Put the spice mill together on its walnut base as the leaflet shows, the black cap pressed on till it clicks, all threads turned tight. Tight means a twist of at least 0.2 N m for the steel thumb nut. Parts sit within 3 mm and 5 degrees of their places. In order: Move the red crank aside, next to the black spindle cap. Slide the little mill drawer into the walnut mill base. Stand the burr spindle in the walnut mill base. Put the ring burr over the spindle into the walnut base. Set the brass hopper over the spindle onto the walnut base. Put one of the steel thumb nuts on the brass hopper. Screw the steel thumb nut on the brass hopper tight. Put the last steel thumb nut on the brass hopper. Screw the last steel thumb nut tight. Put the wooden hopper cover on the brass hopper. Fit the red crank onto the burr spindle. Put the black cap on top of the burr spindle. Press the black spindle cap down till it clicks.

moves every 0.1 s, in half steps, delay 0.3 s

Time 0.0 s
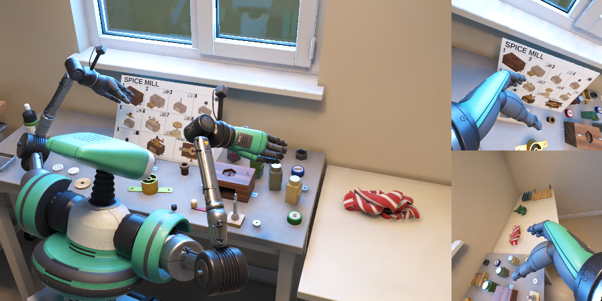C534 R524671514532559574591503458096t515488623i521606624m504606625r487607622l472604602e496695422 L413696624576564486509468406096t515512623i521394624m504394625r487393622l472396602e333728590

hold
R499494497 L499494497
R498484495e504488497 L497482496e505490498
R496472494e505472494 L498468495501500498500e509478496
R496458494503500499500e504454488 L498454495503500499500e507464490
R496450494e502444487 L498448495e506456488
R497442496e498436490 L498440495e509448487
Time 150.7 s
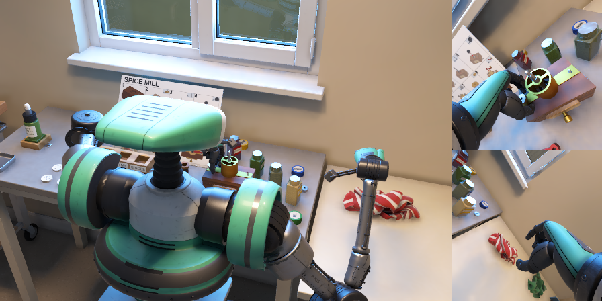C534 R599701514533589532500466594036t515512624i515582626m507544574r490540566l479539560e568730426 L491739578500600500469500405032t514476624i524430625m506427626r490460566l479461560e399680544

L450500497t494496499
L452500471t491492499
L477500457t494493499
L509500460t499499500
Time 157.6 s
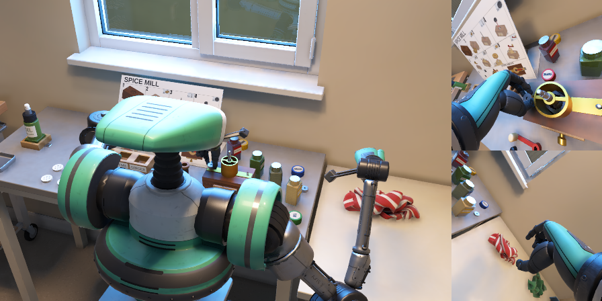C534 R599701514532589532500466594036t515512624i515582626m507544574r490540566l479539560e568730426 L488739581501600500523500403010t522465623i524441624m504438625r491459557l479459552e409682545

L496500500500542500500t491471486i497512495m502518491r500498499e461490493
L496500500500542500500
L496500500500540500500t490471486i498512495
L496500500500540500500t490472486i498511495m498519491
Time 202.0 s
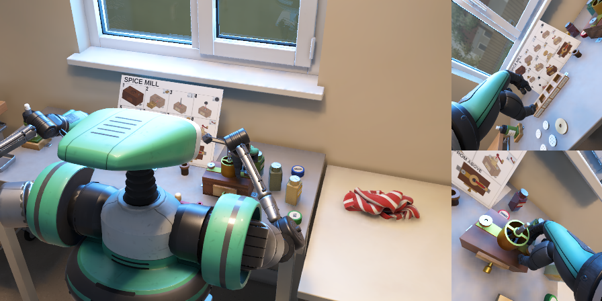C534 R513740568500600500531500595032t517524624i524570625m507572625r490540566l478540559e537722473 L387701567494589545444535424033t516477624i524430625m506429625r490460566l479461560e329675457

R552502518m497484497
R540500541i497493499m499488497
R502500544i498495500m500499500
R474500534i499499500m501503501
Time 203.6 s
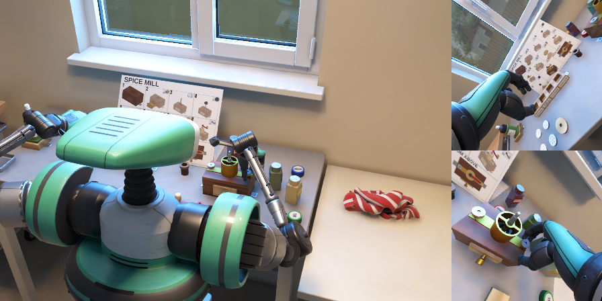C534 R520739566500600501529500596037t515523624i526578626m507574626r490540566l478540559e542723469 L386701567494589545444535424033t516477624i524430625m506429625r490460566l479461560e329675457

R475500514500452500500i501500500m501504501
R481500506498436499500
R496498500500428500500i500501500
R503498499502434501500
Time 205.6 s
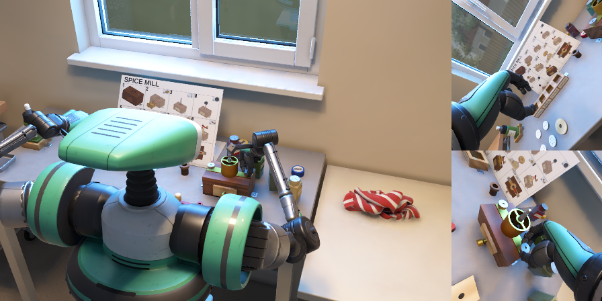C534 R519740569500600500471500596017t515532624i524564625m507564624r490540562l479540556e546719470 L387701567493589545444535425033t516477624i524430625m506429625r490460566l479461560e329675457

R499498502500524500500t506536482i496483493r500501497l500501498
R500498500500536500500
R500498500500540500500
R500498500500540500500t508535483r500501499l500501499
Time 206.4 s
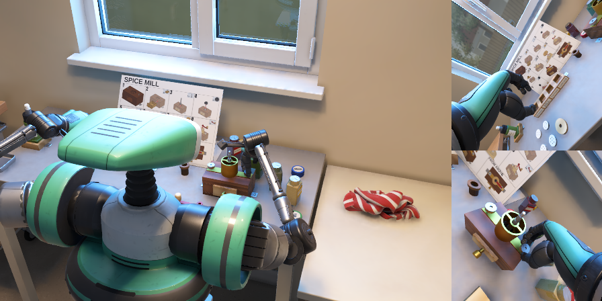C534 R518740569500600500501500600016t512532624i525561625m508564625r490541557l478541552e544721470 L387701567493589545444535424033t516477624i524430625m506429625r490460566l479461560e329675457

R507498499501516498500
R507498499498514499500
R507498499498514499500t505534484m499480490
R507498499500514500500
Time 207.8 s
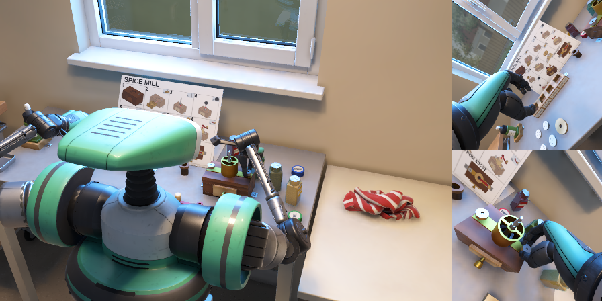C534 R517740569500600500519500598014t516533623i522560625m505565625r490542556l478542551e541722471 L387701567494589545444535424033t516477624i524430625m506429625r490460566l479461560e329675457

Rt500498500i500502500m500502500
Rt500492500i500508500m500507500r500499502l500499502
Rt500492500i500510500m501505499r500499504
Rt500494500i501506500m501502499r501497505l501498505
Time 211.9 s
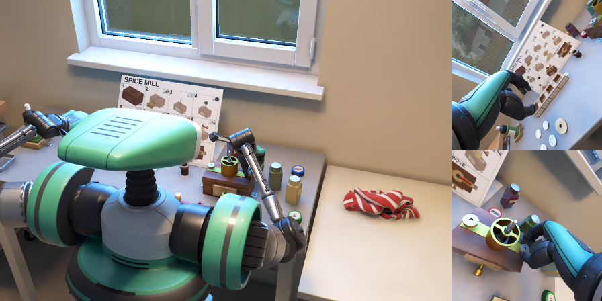C534 R519740569499600500540500591016t512532623i524561624m507564626r490541557l478541551e538722473 L387701567493589545444535424033t516477624i524430625m506429625r490460566l479461560e329675457

R504498500500538500500e502472521
R503498499500536500500e496478521
R501500498500488500500t513533484i496483493r500501500e499508493
R496500500
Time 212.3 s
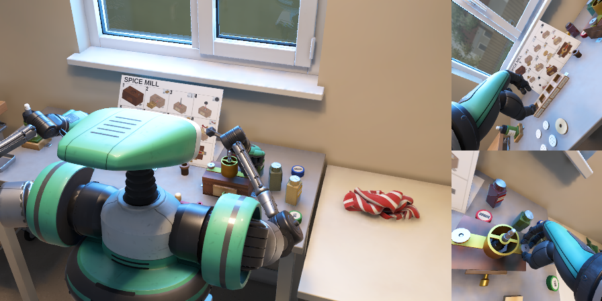C534 R518740570499600500562500578013t509533623i525561625m503562625r490542556l478541551e536720476 L387701567493589545444535424033t516477624i524430625m506429625r490460566l479461560e329675457

hold
hold
hold
Rt506520492i498489496m499490495
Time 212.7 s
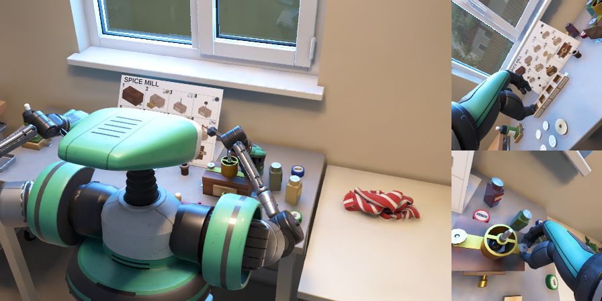C534 R519740569500600500561500579015t513532623i523563625m506561625r490543556l478541551e536719476 L387701567493589546444535425033t516477624i524430625m506429625r490460566l479461560e329675457

Rt501502500i500499500m500499500
Rt500499500i500501500m500501500
Rt500499500i500501500m501502500
Rt501499500i500502500
Rt501498500i500502500m500502500
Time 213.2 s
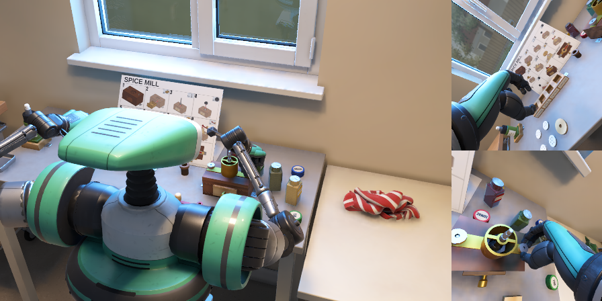C534 R519740569500600501561500579016t512531623i523564625m506561625r490543556l478541551e536719476 L387701567493589545444535425033t516477624i524430625m506429625r490460566l479461560e329675457

Rt502492500i500508500m500507499r500499502l500499502
Rt502493500i500506500m500508499r500500504l500499503
Rt502495501i500503500r500499505l501497504
Rt501499501m500502500r500499503l501499505
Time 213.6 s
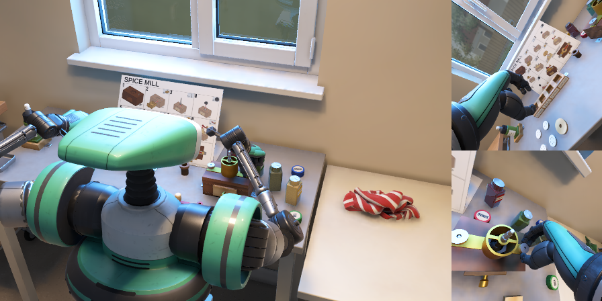C534 R519740569499600500561500579022t512529624i524566625m507565626r490543556l478541551e536719476 L387701567493589545444535424033t516477624i524430625m506429625r490460566l479461560e329675457

Rm500499501r500497504
Rr500498503l500501503
Rr500499503l500500502
Rt501500500r500500502
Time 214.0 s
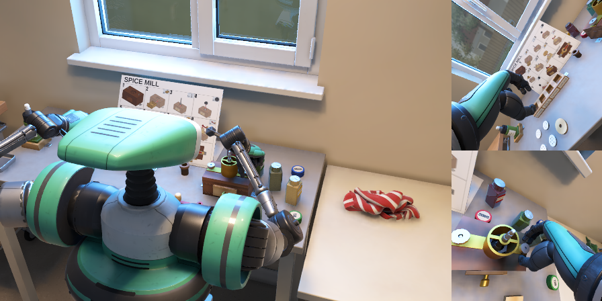C534 R518740570499600500561500579035t514522624i524571625m507572625r490542561l479539556e536719476 L387701567493589545444535424033t516477624i524430625m506429625r490460566l479461560e329675457

Rr500500502
Rl501500501
hold
R500500500500498500500
R503500499500474500500
R504500500498448499500
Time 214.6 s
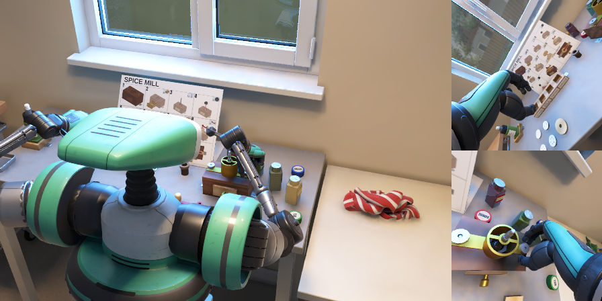C534 R518740569499600500561500579033t515523625i524571625m507571626r490540565l478539559e536719476 L387701567493589545444535424033t516477624i524430625m506429625r490460566l479461560e329675457

R505500498499430497500
R503498499501428498500
R501498498502452501500
hold
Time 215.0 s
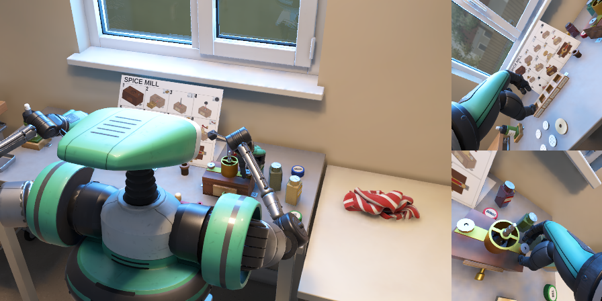C534 R519740569500600500547500588033t515523625i524571625m507571626r490540566l479539560e539720474 L387701567494589545444535425033t516477624i524430625m506429625r490460566l479461560e329675457

R498500499500496500500
hold
R500500500
Rt500505500i500495500m500494500
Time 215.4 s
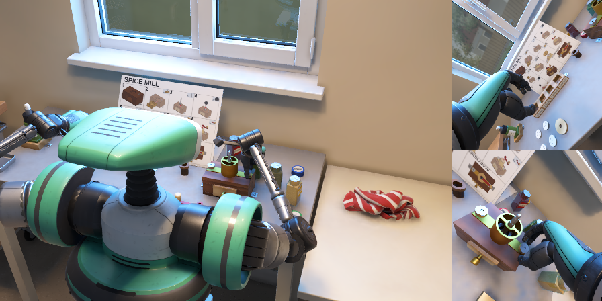C534 R519740569500600500514500599033t515523625i524571625m507571626r490540566l479539560e544719471 L387701567493589545444535425033t516477624i524430625m506429625r490460566l479461560e329675457

Rt500511500i500489500m500488500
Rm500491500
Rt501510498i499496499m499495498r500501499l500500499
Rt502522491i498491496m499490494r500500497l500500497
Rt503532485i498486494m499485491
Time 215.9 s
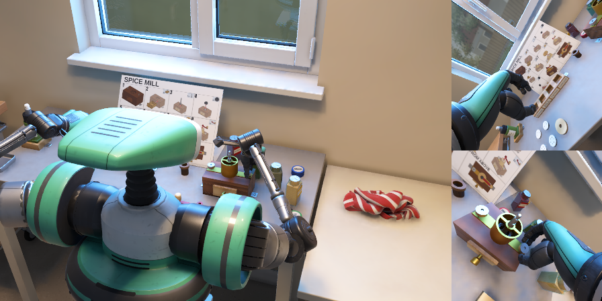C534 R519740569500600500514500599024t515527625i524566626m507565626r490540566l479539560e544719471 L387701567493589545444535425033t516477624i524430625m506429625r490460566l479461560e329675457

Rt502525490i499489496m499487494r500500497l501500497
Rt502526490i498487496m499485494r500500497l501501498
Rl501501498
Rr500500497l500500498
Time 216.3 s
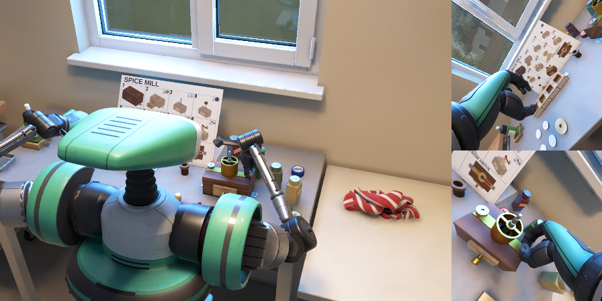C534 R519740569500600500514500599017t516532624i523563625m506564625r490540564l479539557e544720471 L387701567493589545444535424033t516477624i524430625m506429625r490460566l479461560e329675457

R502498501500506500500
R502498501500520500500m500486494r500501497l500500498
R500498500500532500500
R500498500500538500500t503530487i498486495m500484493r500501498l500501498
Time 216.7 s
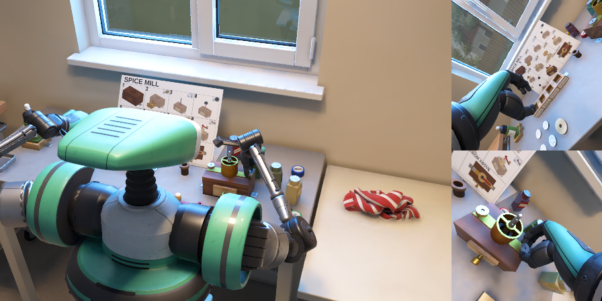C534 R519740569500600500514500599016t516531624i523563625m505563625r490540560l479540555e544720471 L387701567493589545444535424033t516477624i524430625m506429625r490460566l479461560e329675457

R500498500500538500500t505534484i498484494m500482491r500501498
R503498499500538500500t507537482i497483493m499480490
R503498499500538500500r499501499l500501499e483494516
R503498499500538500500t509537482r499502499
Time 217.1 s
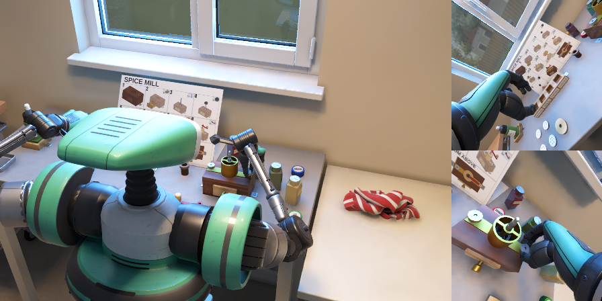C534 R519740569500600500532500595016t513532624i524562625m506564626r490541558l479540553e541720472 L387701567493589545444535424033t516477624i524430625m506429625r490460566l479461560e329675457

R503496499500538500500t511536482
R504496497500540500500e489484521
R504496497500536500500t514534484
R501498498500496500500e499504497
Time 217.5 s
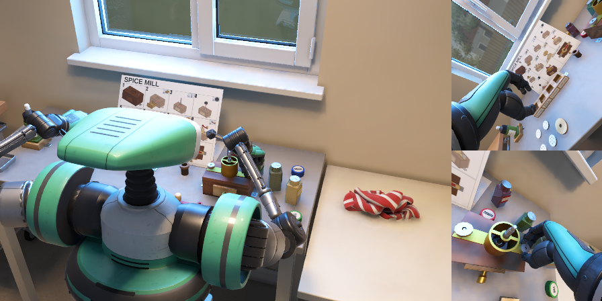C534 R518740570500600500552500585014t509533623i524561625m504562625r490542556l478541551e537720475 L387701567493589545444535424033t516477624i524430625m506429625r490460566l479461560e329675457

Rt516534484
R502498496
hold
hold
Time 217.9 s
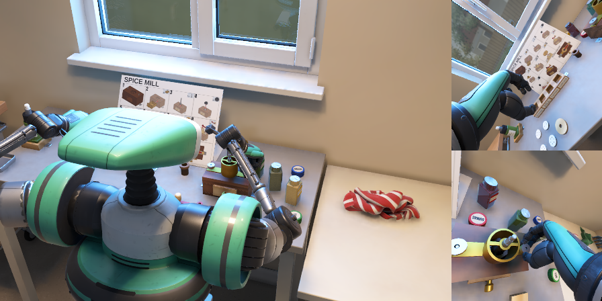C534 R518740570500600501570500571013t507533623i524560624m504563625r490543556l478542551e535718478 L387701567493589545444534424033t516477624i524430625m506429625r490460566l479461560e329675457

Rt512528489i497487495m501484493
Rt505511497i499495499m501494498
Rt500499500i500501500m500501500
Rt500499500i500501500
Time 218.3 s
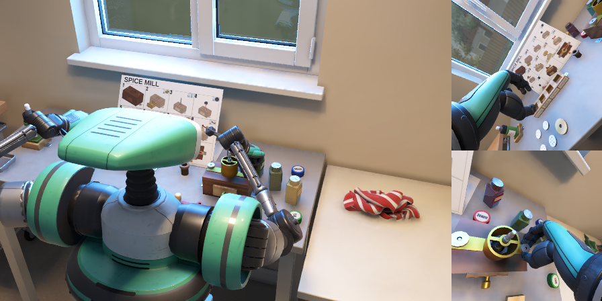C534 R518740570500600501564500577014t509533623i524561624m504563625r490543556l478542551e535719477 L387701567493589545444535424033t516477624i524430625m506429625r490460566l479461560e329675457

Rt500498500i500502500m500501500
Rt501498500i499502500m500502500
Rt501494500i499505500m500505500r500499501l500500501
Rt503492501i499508500m501507500r500498504l501498503
Rt504494501i499509500m502504500l501497504
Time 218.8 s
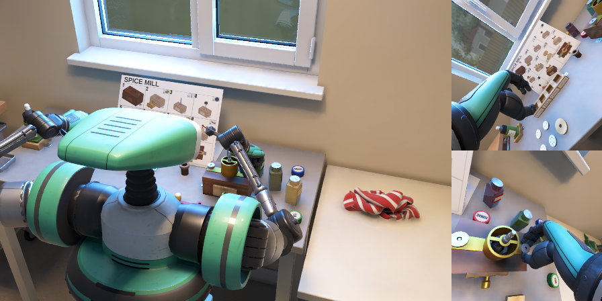C534 R518740570500600501564500577019t509531623i525563625m504565626r490543556l478542551e535719477 L387701567493589545444535424033t516477624i524430625m506429625r490460566l479461560e329675457

Rt504497501i500504500r500499507l500499504
Rt503499500i500499500l500499503
Rt502500500m501499500r500500504
Rr500500502l501500502
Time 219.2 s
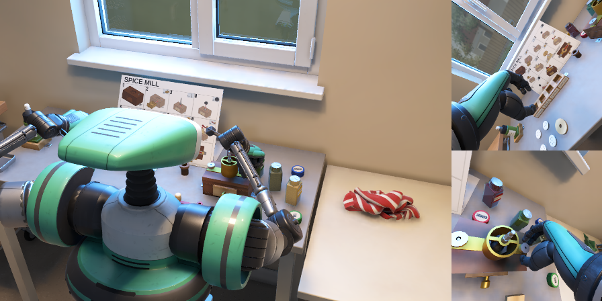C534 R518740569500600501564500577033t512523624i524571625m505571626r490541559l478540554e535719477 L387701567493589545444535425033t516477624i524430625m506429625r490460566l479461560e329675457

Rr500500502l501500502
hold
Rl500500502
hold
hold
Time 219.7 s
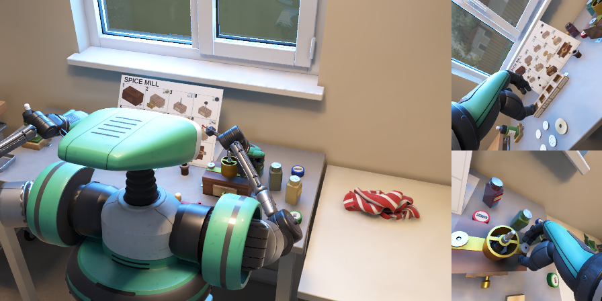C534 R518740569500600501564500577033t515523624i523571625m506571626r490541565l478539557e535719477 L387701567493589545444535425033t516477624i524430625m506429625r490460566l479461560e329675457

R500486500
R500472500e510482507
R500462500e519472512
R501462498e517474511
R500476500
R500488500
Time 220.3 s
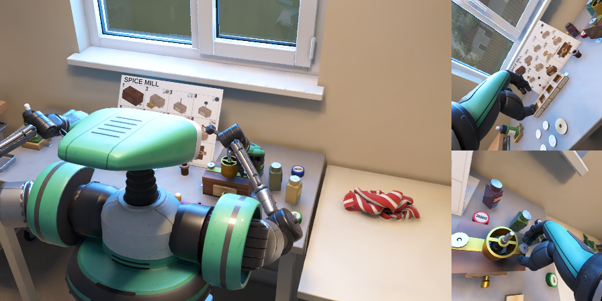C534 R518738570500600501564500577033t515523624i523570625m506570626r490541566l478539560e536718477 L387701567493589545444535424033t516477624i524430625m506429625r490460566l479461560e329675457

hold
hold
hold
R503504499500474500500
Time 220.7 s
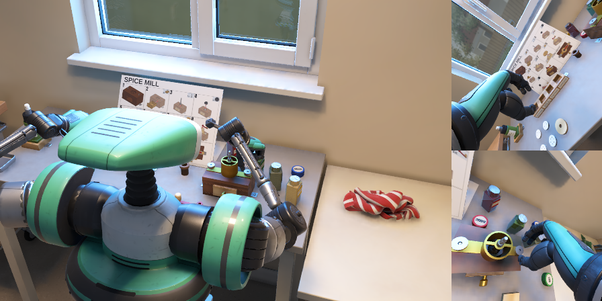C534 R518733570500600500564500577033t515523624i523570625m506570626r490541566l478539560e538714479 L387701567493589545444535425033t516477624i524430625m506429625r490460566l479461560e329675457

R504508500498448499500
R504514500498430499500
R503518499500426500500
R501522498500430500500
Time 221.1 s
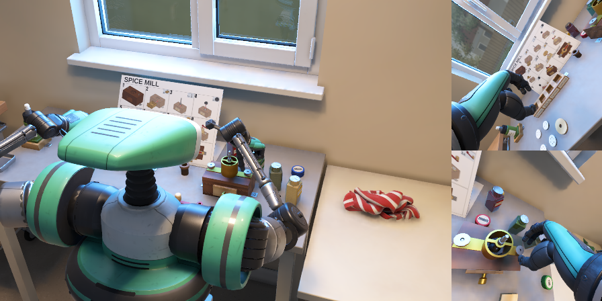C534 R518733570500600500560500580033t515523624i523570625m506570626r490541566l478539560e539715478 L387701567493589545444535424033t516477624i524430625m506429625r490460566l479461560e329675457

R500522500500438500500
R500522500500456500500
R502520501502474501500
R502512501502488501500
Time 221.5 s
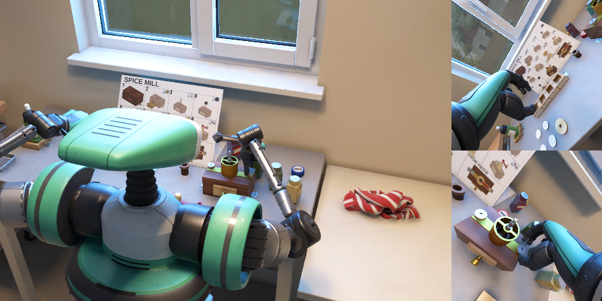C534 R519737569500600500510500600033t515523624i523570625m506570626r490541566l478539560e546716472 L387701567493589545444535425033t516477624i524430625m506429625r490460566l479461560e329675457

hold
hold
Rt500503500i500498500m500497500
Rt500508500i500493500m500491500
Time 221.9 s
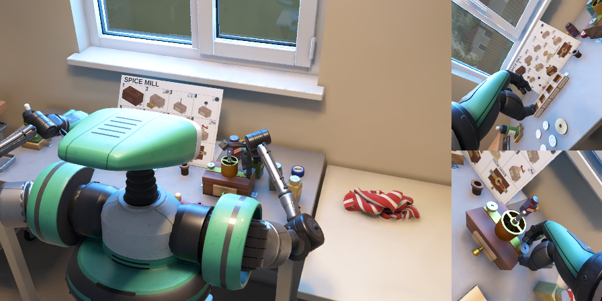C534 R519740570500600500493500600033t515523624i523570625m506570626r490541566l478539560e548717470 L387701567493589545444535424033t516477624i524430625m506429625r490460566l479461560e329675457

Rt500512500i500489500m500489500
Ri500490500m500494499
Rt500499500i500498500m500499499
Rt502514495i499494497m500492496r500500499l501500499
Rt503529488i498487494m499485493r500500497l501500497
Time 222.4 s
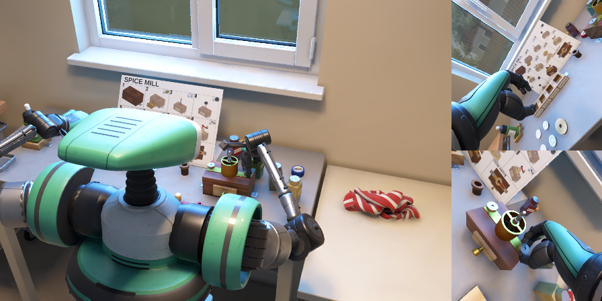C534 R519740569500600500493500600020t515529625i524564625m506563626r490541566l478539560e548717470 L387701567493589545444535424033t516477624i524430625m506429625r490460566l479461560e329675457

Rt504533485i497485494m499483492
Rt504533485i497484494r500500497l501500497
Rt505534485i497483494m499483492r500500497l501501498
Rl501501498
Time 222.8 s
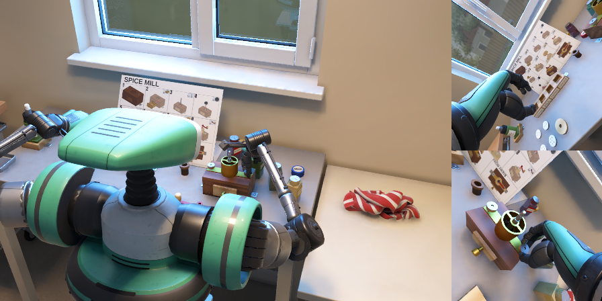C534 R519740570500600500493500600018t515530624i524563625m506562625r490541565l479539559e548717470 L387701567493589545444535424033t516477624i524430625m506429625r490460566l479461560e329675457

Rt506535484m499482492r500500497l500500498
R498498499500502500500t506536483i497482493l500500498
R498498499500516500500
R500498500500530500500r500501497l500501498
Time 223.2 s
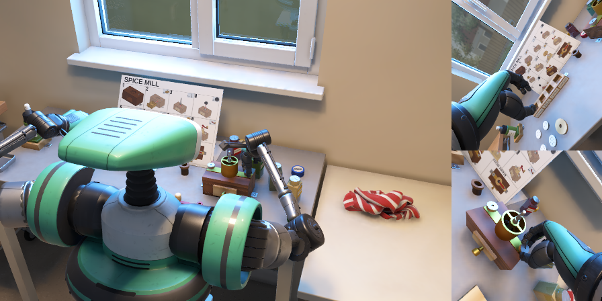C534 R519740569500600500493500600016t514531624i524562625m505561625r490541561l479540555e548717470 L387701567493589545444535425033t516477624i524430625m506429625r490460566l479461560e329675457

R500498500500538500500
R500498500500542500500t508535483l500501498e488498510
R500498500500542500500t509534485i498484494r500501499
R501498498500542500500t511533485i498485494m501482491l500501499
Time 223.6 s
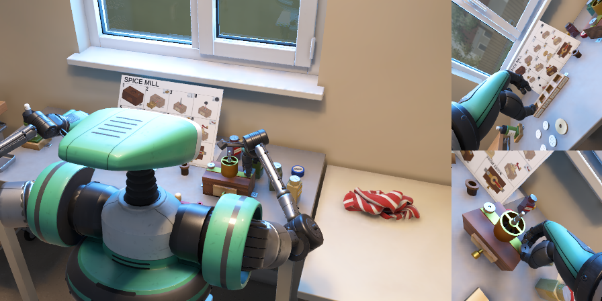C534 R519740569500600500502500600015t512531624i523562625m505561625r490541559l479540553e547717470 L387701567493589545444535424033t516477624i524430625m506429625r490460566l479461560e329675457

R503498499500540500500t513532486i498486495r500501499
R501498498500540500500t514530487i497488495m499482491r499501499
R499498497500532500500t515530488
R499498497498522499500t516528489i497489496m497482492
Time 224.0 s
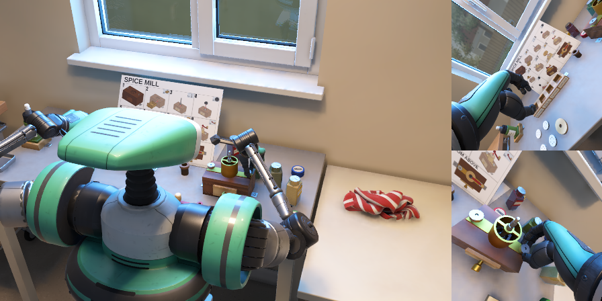C534 R519740570500600501530500595015t508532623i524560625m506563626r490542557l478541551e544718472 L387701567493589545444534424033t516477624i524430625m506429625r490460566l479461560e329675457

R500496500500514500500i498487495m499484492r500501500
R498496499500514500500t516529488i497485495
R498498499500514500500
R497498501500516500500t516529488i496485494m500487494
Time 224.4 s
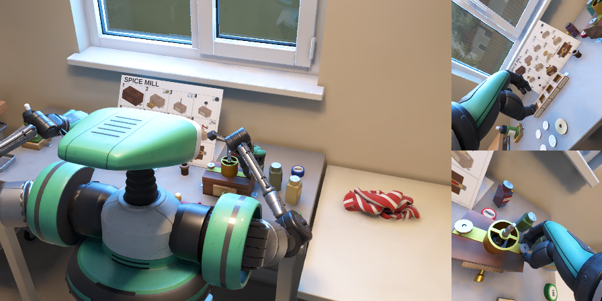C534 R519740569500600501548499587014t508532623i524562625m505561625r490542556l478542551e541718474 L387701567493589545444534424033t516477624i524430625m506429625r490460566l479461560e329675457

R500498500498524499500
R500498500500534500500t510530487m501485493
R500498500500540500500
R501498498500540500500t510531486i496485494m500483492
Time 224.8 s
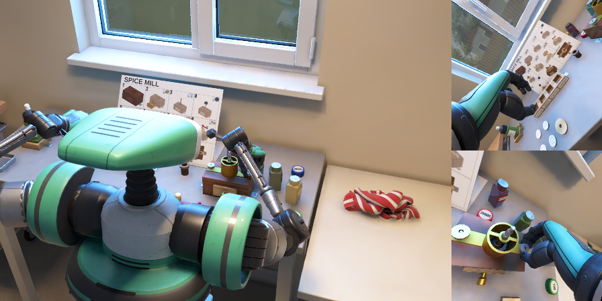C534 R519740569500600501556499583015t514532624i524562625m504561625r490543556l478542551e539718476 L387701567493589545444535424033t516477624i524430625m506429625r490460566l479461560e329675457

R501498498500532500500
R501498498500524500500
R499498497500516500500t513533485i497483493
R498498499500514500500
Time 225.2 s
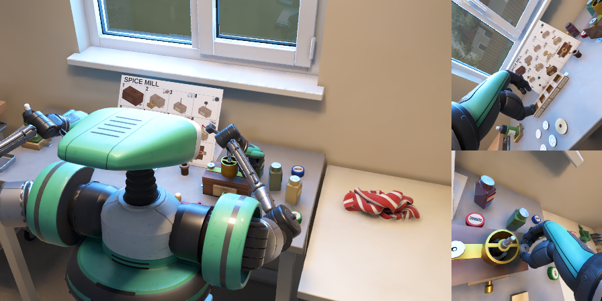C534 R519740570500600500573500569015t513531624i525561625m506562626r490543556l478542551e534717479 L387701567493589545444535424033t516477624i524430625m506429625r490460566l479461560e329675457

R498498499500514500500t513534484i498482493m501483491
R498498499500516500500
R498498499500514500500
R497498501499514502500
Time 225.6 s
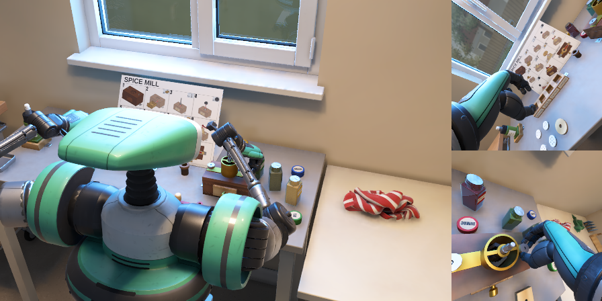C534 R519740570500600500582500557015t512531624i523562625m504561625r490543556l478542551e531716481 L387701567493589545444534425033t516477624i524430625m506429625r490460566l479461560e329675457

R497498501499514502500t514533485
R497498501500514500500
R496498503500514500500
R496498503500514500500t514532486m500485493
